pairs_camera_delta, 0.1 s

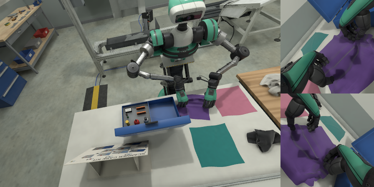R 342 84 1032, 13 62 77, 31 71 -63, 0, tips 16 41 123, 21 54 124, 4 55 124, -13 52 122, -27 54 109. L 503 74 1003, 13 62 78, 35 -76 55, 46, tips 15 -16 125, 21 -77 126, 4 -77 125, -13 -77 122, -28 -80 109. Base. Camera 1781, -14 -61 -78

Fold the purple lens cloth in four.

R: position x=+0 y=+1 z=+1 rotation rx=+0.0 ry=-0.2 rz=+0.0 thumb thumb_x=+1 thumb_y=+11 thumb_z=-4 index index_x=-1 index_y=-8 index_z=-3 middle middle_x=+0 middle_y=-3 middle_z=-1 ring ring_x=+0 ring_y=-1 ring_z=+0 little little_x=+0 little_y=-1 little_z=+0 | L: position x=+0 y=+1 z=+1 rotation rx=+0.2 ry=+0.1 rz=-0.1 grip=+1 thumb thumb_x=+0 thumb_y=-1 thumb_z=+0 index index_x=+0 index_y=+1 index_z=+0 middle middle_x=+0 middle_y=+0 middle_z=+0 ring ring_x=+0 ring_y=+0 ring_z=+0 little little_x=+0 little_y=+0 little_z=+0 | base forward=+0 left=+0 turn_left=+0.0
